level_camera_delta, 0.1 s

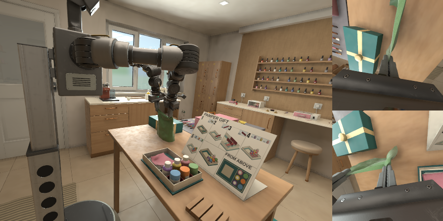R 44 248 962, -1 93 37, 58 31 -76, 2. L -47 247 1095, 13 98 18, -80 21 -56, 2. Base. Camera 466, 2 22 97, 100 -8 0

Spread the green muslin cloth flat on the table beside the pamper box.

R486517489500500500499 L485517489500500500499 B500500500
